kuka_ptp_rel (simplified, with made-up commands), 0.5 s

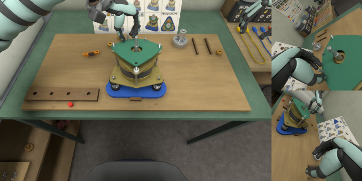R joints 55 79 -4 106 -110 107 132, 496 -303 1025, 1 0 -100, 59 81 1, 33, tips 12 17 104, 20 62 105, 5 62 105. L joints 89 47 -44 103 106 -93 44, 537 23 982, 1 0 -100, -56 83 -1, 20, tips 13 -23 104, 20 -55 105, 5 -56 105. Torso joints 149. Base. Head 0 46. Camera 202 -1 1240, 49 0 -87, 0 -100 0

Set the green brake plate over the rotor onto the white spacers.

R: GRIP(32.7)
L: GRIP(3.4)
L: SET_thumb({thumb_x -0.4, thumb_y -7.0, thumb_z -0.3})
L: SET_index({index_x 0.1, index_y 9.9, index_z -0.2})
L: SET_middle({middle_x 0.0, middle_y 9.2, middle_z 0.0})
